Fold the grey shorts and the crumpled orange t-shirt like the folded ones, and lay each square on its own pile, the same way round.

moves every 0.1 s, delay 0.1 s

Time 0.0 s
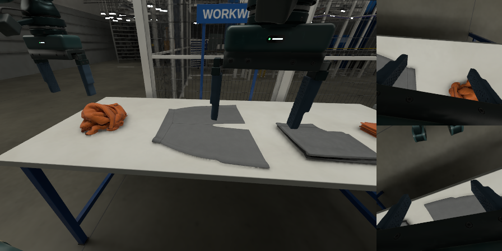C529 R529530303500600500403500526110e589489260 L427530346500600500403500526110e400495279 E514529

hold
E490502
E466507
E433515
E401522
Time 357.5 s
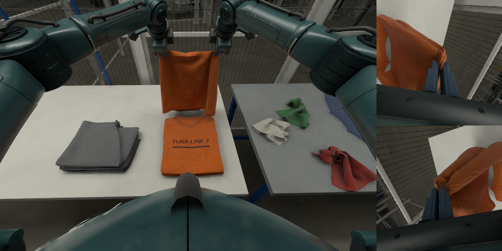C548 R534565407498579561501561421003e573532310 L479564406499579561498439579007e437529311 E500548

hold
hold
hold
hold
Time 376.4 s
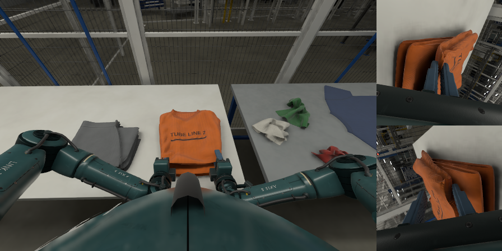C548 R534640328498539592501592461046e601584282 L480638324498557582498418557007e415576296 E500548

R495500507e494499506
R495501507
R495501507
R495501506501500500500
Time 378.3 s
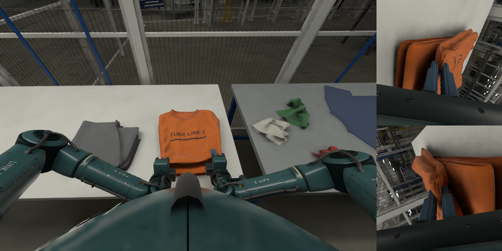C548 R530640333498540592501592460008e598583285 L480638324498557582498418557007e415576296 E500548

R500499501499500500500
R500499501
R500500501
hold
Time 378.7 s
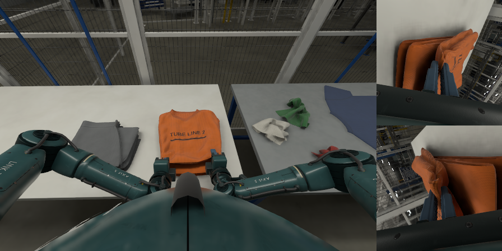C548 R530640333498540591501591460008e598583285 L480638324498557582498418557007e415576296 E500548

hold
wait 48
R500495503497500500500 L500494504
R500489506495500500500 L500489509499500500500
R500487508495500500500 L500488511498500500500
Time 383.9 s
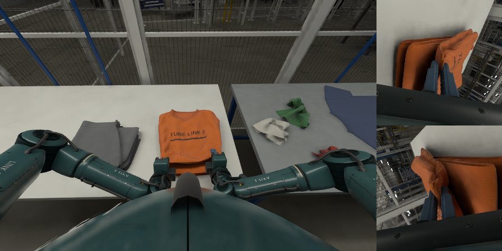C548 R530639334498542591501591458008e598582286 L480637324498557582498418557007e415575296 E500548

R500488508494500500500 L500487511
R500487508494500500500 L499487511499500500500e497486505
R500487508494500500500 L499487512
R500487509494500500500 L500486512499500500500
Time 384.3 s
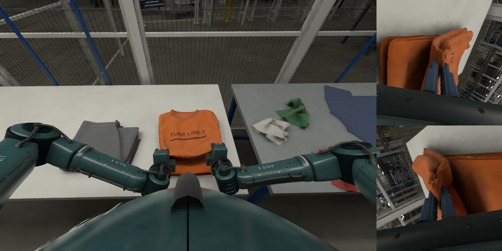C548 R530634337498549587501587451008e601577288 L480632328498559581498419559007e413570298 E500548

R500486510493500500500 L500485513499500500500
R500485510493500500500e503484508 L500485513499500500500
R500485510493500500500e502483508 L500485514499500500500
R500485511495500500500e502485507 L499484515498500500500
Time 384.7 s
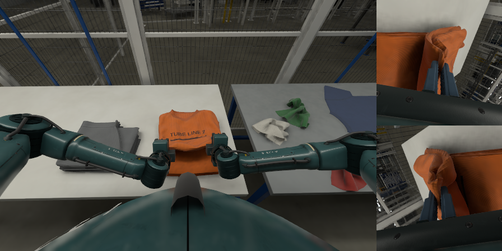C548 R531627342498559581501581441008e602571291 L480625335499561579498421561007e411565300 E500548

R500484512497500500500 L499483516498500500500
R500483514497500500500 L500483516498500500500
R500482515497500500500 L500482517498500500500
R500482515498500500500 L500482517498500500500
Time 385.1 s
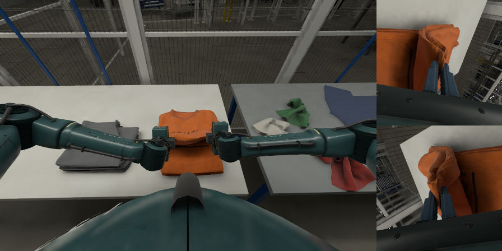C548 R531620347498564577501577436008e603565293 L480617341499563577498423563007e410559301 E500548

R500482515498500500500 L499481518497500500500
R500481517497500500500 L499481519497500500500e498482503
R500482517497500500500 L499480519498500500500e500483503
R499481517497500500500 L500480519498500500500e501484503
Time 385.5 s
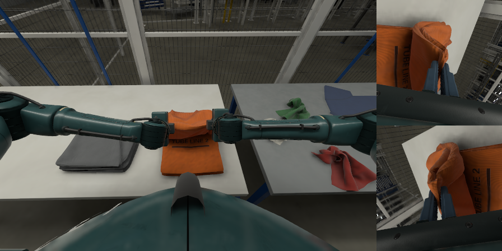C548 R531612354498567574501574433008e603559295 L480609349499567575498425567007e409552302 E500548

R500481518497500500500 L500480520497500500500
R499480519498500500500 L499479521497500500500
R499480518498500500500 L499479520497500500500
R500479519497500500500 L499479520497500500500
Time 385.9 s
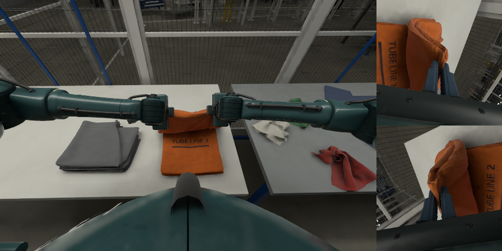C548 R530604362499570572501572430008e601553298 L480600358499570572498428570007e409545303 E500548

R500480519497500499500 L500479520498500500500
R500479519497500499500 L500479521498500500500
R500479518497500500500 L500479520497500500500
R500479519498500500500e492485506 L500478519
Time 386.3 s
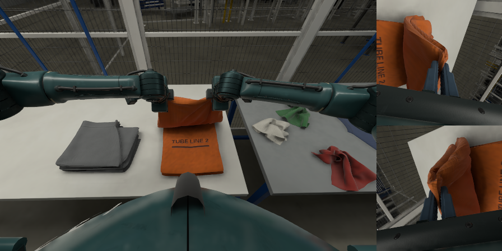C548 R530595371499573568502568427008e598548301 L480591367499573569498431573007e411540304 E500548

R500480519498500500500 L500479519498500500500
R500480518498500500500 L499480519498500500500
R500480518498500500500 L499480518498500500500
R499481517498500500500 L499481518498500500500
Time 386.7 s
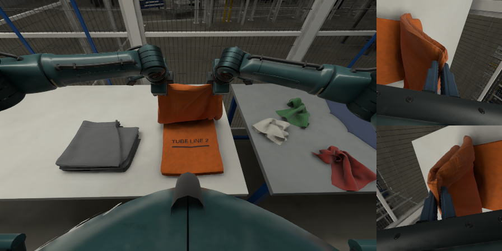C548 R531587378499575566501566425008e595542303 L480583375499575566498434575007e414536306 E500548

R500482517498500500500 L500483518498500500500
R500484517498500500500 L500484517498500500500e511491504
R500485517498500500500 L499485517498500500500e510491503
R499486516 L500486516498500500500e511492503
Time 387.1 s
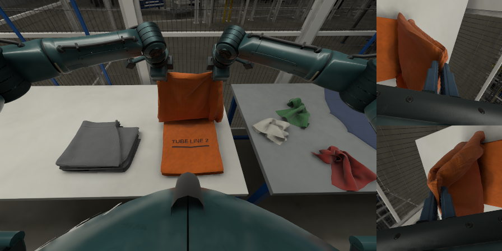C548 R531578387499578563501563422008e590539305 L479574383499578563498437578007e418532307 E500548

R500487516499500500500 L500488516
R500488516499500500500 L500487516499500500500
R500490516499500500500 L499489516
R500490515499500500500 L499490516499500500500
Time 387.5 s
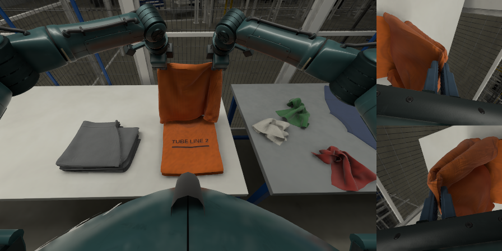C548 R530573394499579561501561421008e584536308 L479568391499579561498439579007e423530309 E500548

R500491515499500500500 L500491515
R499491515499500500500 L500491514499500500500
R499492514 L499492514
R500492514 L499492515
